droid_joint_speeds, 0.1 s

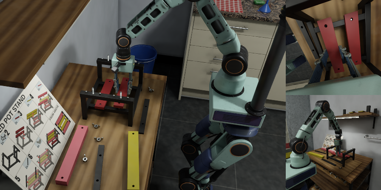R joints 7 33 14 105 -11 44 102, 512 29 108, 0 -1 -100, 100 1 0, 44. Torso joints 377. Base. Camera 279 1202 1064, 9 -77 -64, -99 -16 5

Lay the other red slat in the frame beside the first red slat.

[-0.05, 0.01, -0.03, 0.00, 0.01, -0.02, 0.11, 0.76, -0.001, 0.000, 0.000, 0.00]
